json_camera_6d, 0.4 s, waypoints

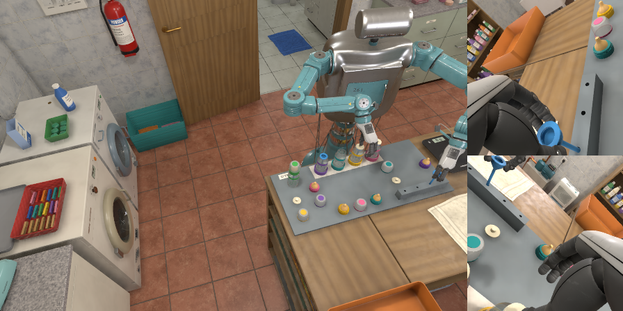R 598 -32 1323, 9 62 78, 25 75 -62, 48, tips 15 15 124, 21 79 126, 4 78 126. L 860 76 1232, 9 64 76, 51 -69 52, 28, tips 15 -24 124, 21 -66 126, 4 -67 125. Base. Camera 2063, -9 -64 -76
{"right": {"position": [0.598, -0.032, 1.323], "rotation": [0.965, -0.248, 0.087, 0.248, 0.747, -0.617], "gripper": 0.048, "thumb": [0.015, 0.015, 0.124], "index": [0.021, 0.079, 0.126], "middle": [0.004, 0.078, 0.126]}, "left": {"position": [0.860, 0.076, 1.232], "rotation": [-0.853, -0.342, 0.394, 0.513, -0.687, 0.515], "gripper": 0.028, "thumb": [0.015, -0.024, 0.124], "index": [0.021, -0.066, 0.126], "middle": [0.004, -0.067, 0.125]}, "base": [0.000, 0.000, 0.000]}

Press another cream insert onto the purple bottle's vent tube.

{"right": {"position": [0.566, -0.026, 1.306], "rotation": [0.965, -0.247, 0.092, 0.248, 0.731, -0.635], "gripper": 0.048, "thumb": [0.016, 0.016, 0.125], "index": [0.021, 0.079, 0.126], "middle": [0.004, 0.078, 0.126]}, "left": {"position": [0.824, 0.047, 1.221], "rotation": [-0.858, -0.339, 0.386, 0.505, -0.693, 0.515], "gripper": 0.013, "thumb": [0.015, -0.026, 0.124], "index": [0.021, -0.063, 0.125], "middle": [0.004, -0.067, 0.125]}, "base": [0.000, 0.000, 0.000]}
